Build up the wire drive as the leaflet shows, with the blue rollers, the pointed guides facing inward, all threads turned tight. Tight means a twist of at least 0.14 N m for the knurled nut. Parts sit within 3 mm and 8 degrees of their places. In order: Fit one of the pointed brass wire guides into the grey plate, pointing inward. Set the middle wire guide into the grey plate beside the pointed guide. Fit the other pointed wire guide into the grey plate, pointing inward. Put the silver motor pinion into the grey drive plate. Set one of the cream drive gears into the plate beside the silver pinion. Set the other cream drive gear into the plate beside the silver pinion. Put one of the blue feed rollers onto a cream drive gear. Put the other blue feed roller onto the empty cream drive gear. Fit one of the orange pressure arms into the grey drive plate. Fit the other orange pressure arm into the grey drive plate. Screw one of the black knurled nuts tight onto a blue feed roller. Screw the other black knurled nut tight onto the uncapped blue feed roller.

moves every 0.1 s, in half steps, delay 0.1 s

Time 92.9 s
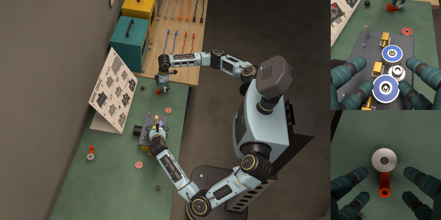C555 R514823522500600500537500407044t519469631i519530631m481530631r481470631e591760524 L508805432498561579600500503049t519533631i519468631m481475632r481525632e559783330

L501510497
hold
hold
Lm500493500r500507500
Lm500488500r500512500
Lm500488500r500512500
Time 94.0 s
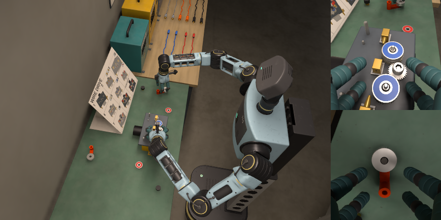C555 R514823522500600500537500407044t519469631i519530631m481530631r481470631e591760524 L508807432498561579600500503049t519533631i519468631m481466632r481535631e559783331

Lr500498500
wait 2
R498516496 L500478485
R494532496 L498460466
R494544496 L490456430
R496540495 L486470397e511474433
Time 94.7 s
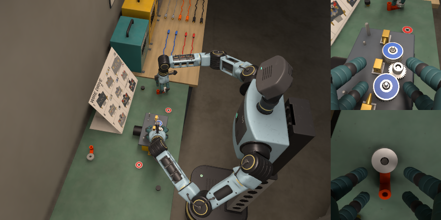C555 R514826522500600500537500407044t519469631i519530631m481530631r481470631e590761523 L507804430497561579600500503049t519533631i519468631m481468631r481532631e559782329

R498528496 L482490374
L482512365
L484540373
L486564392
L490576425
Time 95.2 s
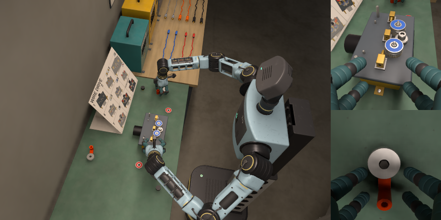C555 R513831521500600500537500407044t519469631i519530631m481530631r481470631e589763522 L504803407497561579600500503049t519533631i519468631m481468631r481532631e564778315

L495572456
L500550480
R502498499
hold
hold
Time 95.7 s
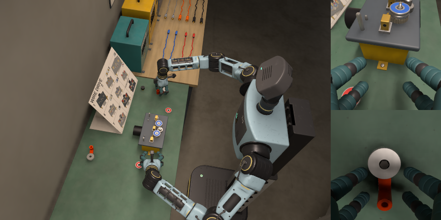C555 R513831521500600500537500407044t519469631i519530631m481530631r481470631e589763522 L502815397498561579600500503049t519533631i519468631m481468631r481532631e569779312

hold
Rt500508500i500492500m500492500r500508500
Rt500509500i500491500m500490501r500509501
Rt500508500m500484496r500516496
Rt500504500m500484495r500516495
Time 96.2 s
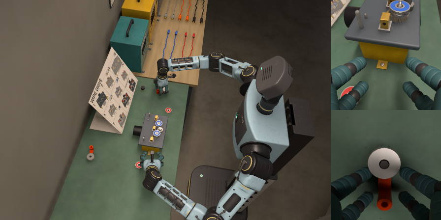C555 R513831521500600500537500407031t519476631i519524631m481523631r481476631e589763522 L502815397498561579600500503049t519533631i519468631m481468631r481532631e569779312

Rt500505500i500498500m500484495r500516495
Rt500506500i500496500m500485494r500515494
Rt500506499i500495499m500485493r500515493
Ri500493499m500485493
Rt500504498i500491498r500514494
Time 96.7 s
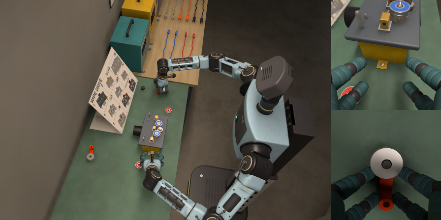C555 R513831521500600500537500407027t518480632i519523632m481515629r481485628e589763522 L502815397498561579600500503049t519533631i519468631m481468631r481532631e569779312

Rt500504497i500489497
Rt500503497i500488497
hold
hold
hold
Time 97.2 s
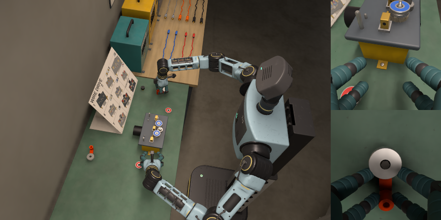C555 R513831521500600500537500407027t518478630i519521631m481515629r481485628e589763521 L502815397498561579600500503049t519533631i519468631m481468631r481532631e569779312

R500478485500498500500
R496458467500494500500
R489440437500488500500
R485432414500484500500
R481430396500482500500
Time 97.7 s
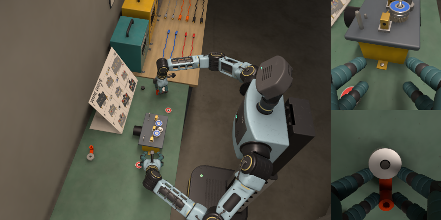C555 R512825515500600500541500409027t518478630i519521631m481515629r481485628e589762522 L502815397498561579600500503049t519533631i519468631m481468631r481532631e569779312

R480430388500480500500
R478432385500478500500
R477432383500478500500
R477434383499478498500
R477436383497478499500
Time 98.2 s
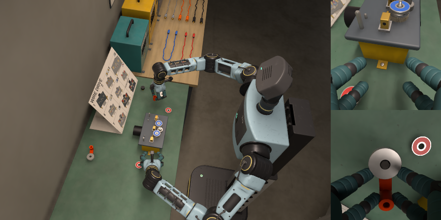C555 R507811493499600501554501416027t518478630i519521631m481515629r481485628e581761517 L502815397498561579600500503049t519533631i519468631m481468631r481532631e569779312

R477438383497478499500
R479438382500478500500
R478440380500478500500
R477442378500478500500
R477446378498478501500
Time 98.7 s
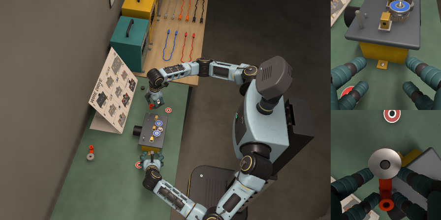C555 R502799468500600500566500425027t518478630i519521631m481515629r481485628e570759506 L502815397498561579600500503049t519533631i519468631m481468631r481532631e569779312

R477448378498478501500
R477454377498480501500
R476462375500480500500
R477480372501478502500
R478500376501478502500
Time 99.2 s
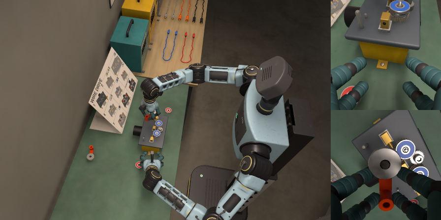C555 R496790440501600500578500437027t518478630i519521631m481515629r481485628e557752484 L502815397498561579600500503049t519533631i519468631m481468631r481532631e569779312

R482528398499482503500
R488552426499484503500
R492558459
R499552483
R500532496
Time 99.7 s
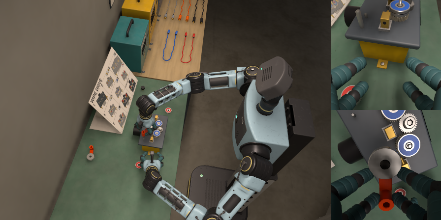C555 R493797425500600500584500445027t518478630i519521631m481515629r481485628e555752471 L502815397498561579600500503049t519533631i519468631m481468631r481532631e569779312

hold
hold
hold
hold
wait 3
R505498506
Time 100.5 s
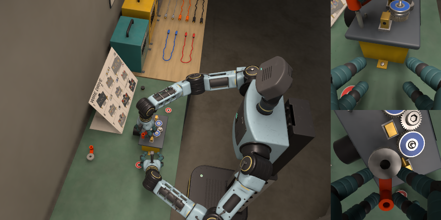C555 R493801425499600500584500445027t518478630i519521631m481515629r481485628e555753470 L502815397498561579600500503049t519533631i519468631m481468631r481532631e569779312

hold
hold
hold
hold
R504504498499502498500
R505510498501502497500
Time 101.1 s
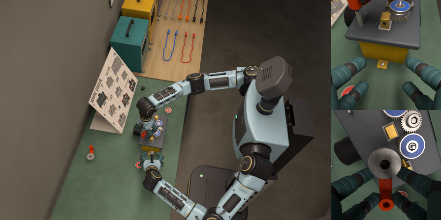C555 R493801426499600500584500445027t518478630i519521631m481515629r481485628e555754471 L502815397498561579600500503049t519533631i519468631m481468631r481532631e569779312

R505518498
R506520499
R504522500
R503522503
R503516503
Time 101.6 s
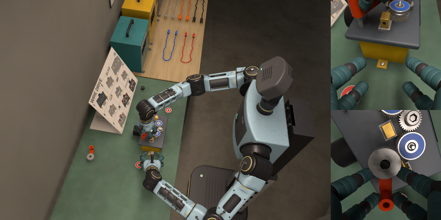C555 R494804425501600501583500445027t518478630i519521631m481515629r481485628e555755470 L502815396498561579600500503049t519533631i519468631m481468631r481532631e569779312

hold
hold
hold
hold
Rt500481500i500513500
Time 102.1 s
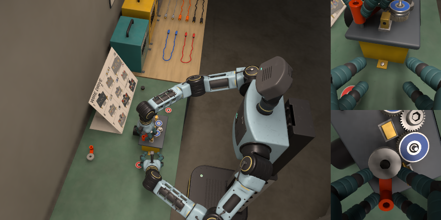C555 R494806425501600500583500445027t518478630i519521631m481515629r481485628e556756470 L502815397498561579600500503049t519533631i519468631m481468631r481532631e569779312

Rt500470501i500517502
Rt500470500i500517501
Rt500476498i500517500
Rt500493499i500517499
Rt500501500i500517498
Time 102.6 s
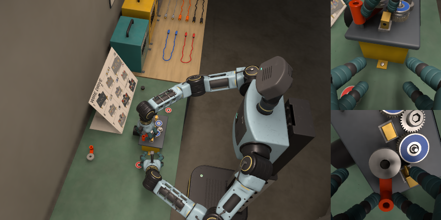C555 R494806425501600501583500445080t518443630i519539632m481515629r481486628e556755470 L502815397498561579600500503049t519533631i519468631m481468631r481532631e569779312

Rt500505501i500517497
Ri500513498
hold
hold
hold
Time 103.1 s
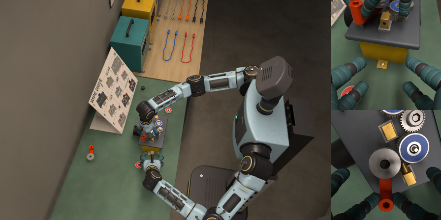C555 R494806425501600501583500445096t518447631i519560630m481515629r481486628e556755470 L502815397498561579600500503049t519533631i519468631m481468631r481532631e569779312

R502502499499502503500
R502508499499504503500
R502512499
R502514499
R502516499
R502516499
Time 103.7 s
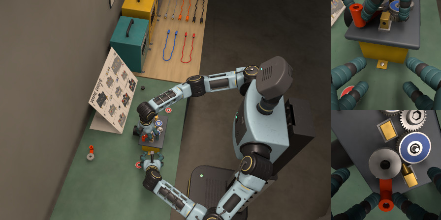C555 R494808425500600500582500443097t518447631i519560630m481515628r481486628e556756470 L502815397498561579600500503049t519533631i519468631m481468631r481532631e569779312

hold
hold
hold
hold
Rt500501500i500494501m500505499r500495499
Rm500508499r500492499
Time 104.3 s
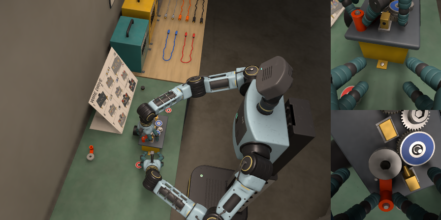C555 R494810425500600500582500443097t518447631i519560630m481515628r481485628e556757469 L502815397498561579600500503049t519533631i519468631m481468631r481532631e569779312

Rm500507498r500494498
R503500501m500509499r500491499
R503500503t500499500m500504502r500496502
Rt500498500m500500503r500500503
Rm500497502
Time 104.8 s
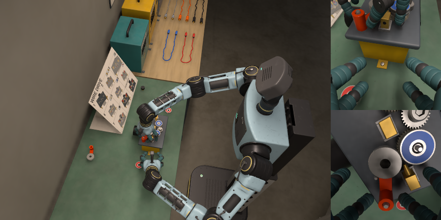C555 R493810424500600500582500443091t518447631i519554631m481525628r481476628e556757469 L502815397498561579600500503049t519533631i519468631m481468631r481532631e569779312

Rm500498502r500501502
hold
Rr500500501
Rm500500501
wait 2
R511476510
R524452520e499488540
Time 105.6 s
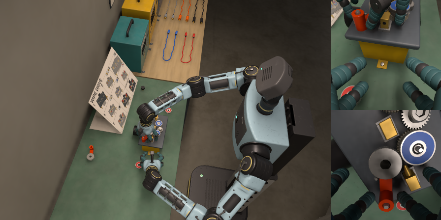C555 R493810425500600500582500443092t518446631i519554631m481523631r481477631e556757469 L502815397498561579600500503049t519533631i519468631m481468631r481532631e569779312

R546430538e507494574
R565422556
R580418569e522494606
R588418576e526472614
R590420577e529448616
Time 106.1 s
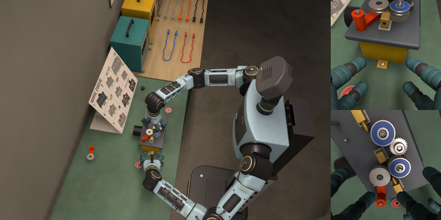C555 R504796433498600500582501443092t518446631i519554631m481523631r481477631e558757484 L502815397498561579600500503049t519533631i519468631m481468631r481532631e569779312

R593422578e535430616
R595426578e542416611
R592432577e550424600
R584448567e549448579
R567466555
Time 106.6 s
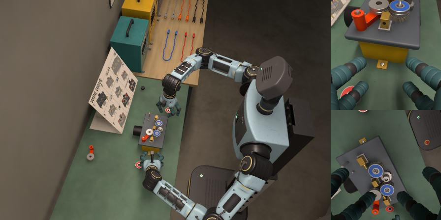C555 R522781449498600500582502443092t518446631i519554631m481523631r481477631e566744508 L502815397498561579600500503049t519533631i519468631m481468631r481532631e569780312

R544482535
R524492518
hold
hold
hold
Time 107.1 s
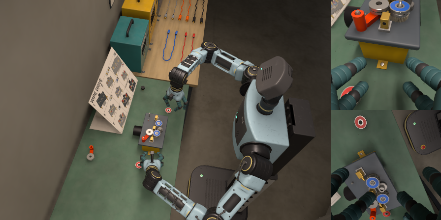C555 R528778455499600500582500443092t518446631i519554631m481523631r481477631e572741516 L502815397498561579600500503049t519533631i519468631m481468631r481532631e569780312

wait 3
R502500499
hold
hold
R502498499
hold
hold
B502501500
B508504500
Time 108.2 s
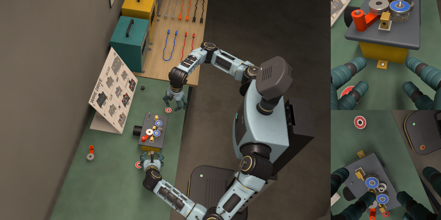C555 R528778454500600500582500443092t518446631i519554631m481523631r481477631e572741515 L502815397498561579600500503049t519533631i519468631m481468631r481532631e569780312

R500500500 B516509500
B525513500
B533517500
B540521500
B545524500
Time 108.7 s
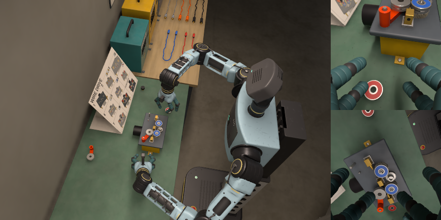C555 R515778450500600500582500443092t518446631i519554631m481523631r481477631e561741512 L489815393498561579600500503049t519533631i519468631m481468631r481532631e558780309

B550526500
B553527500
B554528500
B554528500
B553527500
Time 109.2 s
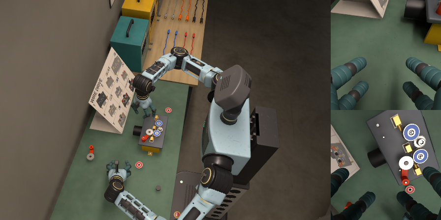C555 R482778439500600500582500443092t518446631i519554631m481523631r481477631e526741500 L457815381498561579600500503049t519533631i519468631m481468631r481532631e523780297

B550526500
B545524499
B540521499
B533517500
B525513500
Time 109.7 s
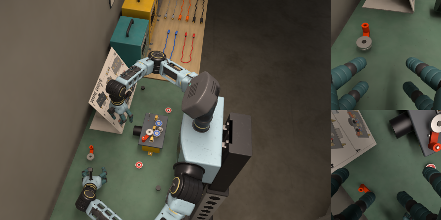C555 R459778431500600500582500443092t518446631i519554631m481523631r481477631e505741493 L433815373498561579600500503049t519533631i519468631m481468631r481532631e502780289

B517509500
B509504500
hold
hold
hold
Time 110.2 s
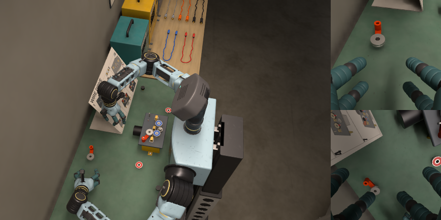C555 R453778429500600500582500443092t518446631i519554631m481523631r481477631e496740490 L427815371498561579600500503049t519533631i519468631m481468631r481532631e493780287

hold
hold
hold
hold
hold
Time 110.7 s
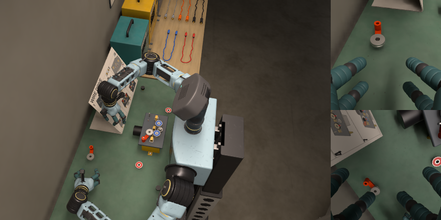C555 R453778429500600500582500443092t518446631i519554631m481523631r481477631e496741490 L427815372498561579600500503049t519533631i519468631m481468631r481532631e493780287

R498500496500510500500t500510500i500492500m500508500r500492500
R492504493500520500500t500513500i500488500
R486512489500532500500t500513500i500488500
R484518485500538500500t500513500i500488500
R484524485500544500500t500512500i500488500
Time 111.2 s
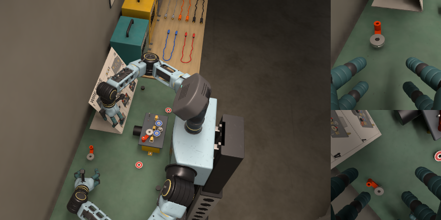C555 R451779428500600500575500434068t518459631i519543631m481530631r481470631e495741489 L427815372498561579600500503049t519533631i519468631m481468631r481532631e493780287

R484526485500546500500t500505500i500489500
R486530484500548500500t500504500i500495500
R486530484501548502500t500501500i500499500m500499500r500501500
R486532484501548502500t500505500i500495499m500493499r500506499
R487532486499548503500t501500500i500499500m500499500r500500501
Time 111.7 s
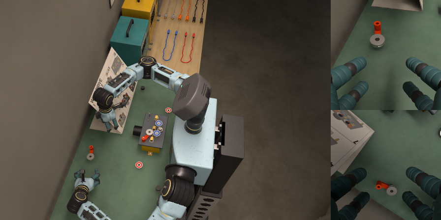C555 R448785425500600501549500413048t518468631i519533631m481530631r481470631e493744485 L427815372498561579600500503049t519533631i519468631m481468631r481532631e493780287

R487532486498548501500t501500500i500498500m500502500
R486530484498550501500t500499500
R486530484500550500500r500498500
R486532484500548500500m500501500
R486532484501548502500
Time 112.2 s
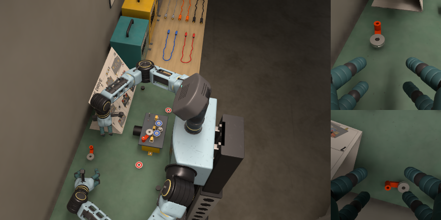C555 R444792422501600500516500401045t519469631i519531631m481530631r481470631e491747482 L427815372498561579600500503049t519533631i519468631m481468631r481532631e493780287

R484532485501548502500e489508481
R484532485501548502500
R484532485500548500500
R484532485498548501500
R483532486498548501500
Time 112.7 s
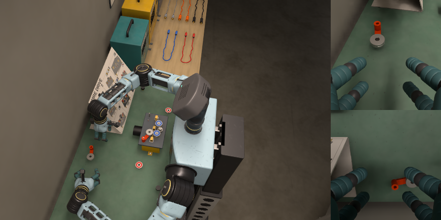C555 R441799418501600501482501402045t518469631i519531631m481530631r481469631e489749478 L427815372498561579600500503049t519533631i519468631m481468631r481532631e493780287

R483532486499548503500
R483532486501548502500
R483532486501548502500
R480532485500548500500
R478532486500548500500
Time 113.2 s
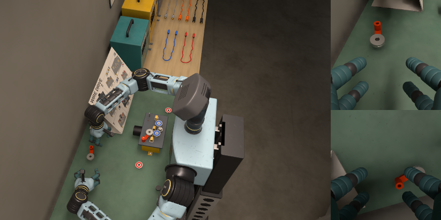C555 R437806415500600500450501414045t518469631i519531631m481530631r481469631e487753473 L427815372498561579600500503049t519533631i519468631m481468631r481532631e493780287

R478532486500548500500
R479530488499548503500
R480530489499548503500
R479532488499548503500
R477532488501548502500
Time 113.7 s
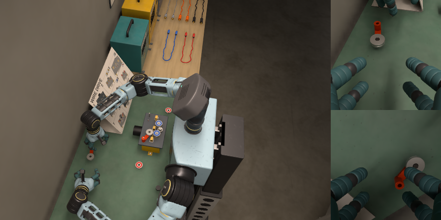C555 R432812412501600500423500436045t518469631i519531631m481530631r481469631e486757468 L427815372498561579600500503049t519533631i519468631m481468631r481532631e493780287

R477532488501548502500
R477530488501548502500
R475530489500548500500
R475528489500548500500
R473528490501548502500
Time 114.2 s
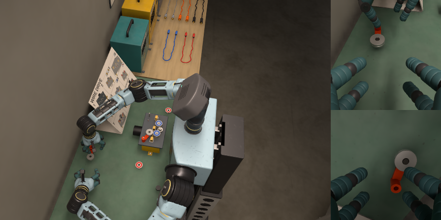C555 R426819410501600500406501466045t518469631i519531631m481530631r481469631e484759460 L427815372498561579600500503049t519533631i519468631m481468631r481532631e493780287

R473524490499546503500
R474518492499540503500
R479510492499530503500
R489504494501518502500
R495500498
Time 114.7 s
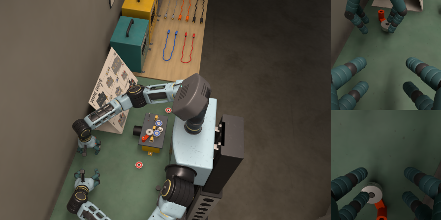C555 R421823407501600500400501493045t518469631i519531631m481530631r481469631e483761453 L427815371498561579600500503049t519533631i519468631m481468631r481532631e493780287

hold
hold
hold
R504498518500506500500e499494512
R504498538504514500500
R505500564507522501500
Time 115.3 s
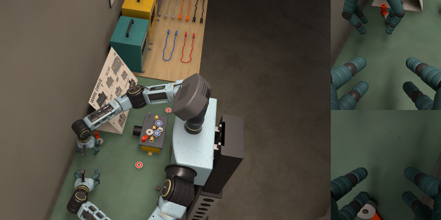C555 R420823408500600501400500496045t518469631i519531631m481530631r481469631e483760452 L427815371498561579600500503049t519533631i519468631m481468631r481532631e493780287

R506500581509528500500
R506500590511530499500
R506500590510532498500
R506500576510528498500
R505500559508522498500
